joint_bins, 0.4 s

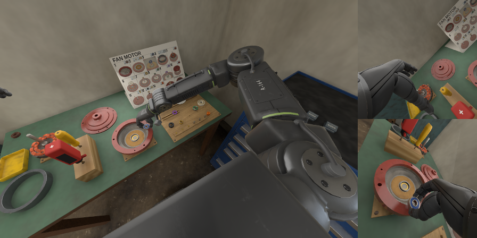R joints 94 37 -117 109 67 -31 27, 484 -40 70, 0 -1 -100, 54 84 -1, 26, tips 12 21 104, 20 59 105, 5 59 105, -9 35 47, -18 34 43. L joints 147 61 -127 113 91 -68 49, 502 271 351, 0 0 -100, -100 0 0, 81, tips 13 10 103, 18 -89 104, 3 -90 105, -11 -90 102, -24 -88 86. Torso joints 713. Base. Camera 120 -33 567, 53 -27 -80, -46 -89 0

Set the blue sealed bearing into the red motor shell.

116 96 135 108 112 121 153 35 128 128 128 128 128 128 128 128 128 128 128 128 128 128 128 128 128 128 128 129 127 128 255 128 128 128 128 128 128 128 128 128 128 128 128 128 128 128 127 128 128 128
